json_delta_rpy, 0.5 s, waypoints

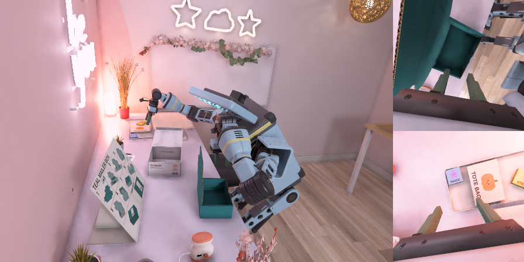R 584 -574 124, 32 0 -95, 0 -100 0, 80. L 312 253 230, 0 0 -100, -100 -1 0, 40. Base. Camera 700 1215 839, -24 -88 -40, -97 24 5

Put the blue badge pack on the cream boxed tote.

{"right": {"position": {"x": 95.1, "y": 1.4, "z": -64.0}, "rotation": {"roll": 0.1, "pitch": -3.5, "yaw": 2.5}, "grip": 0.59}, "left": {"position": {"x": 0.9, "y": 0.0, "z": -0.6}}, "base": {"forward": 0.1, "left": 0.1, "turn_left": 0.0}}
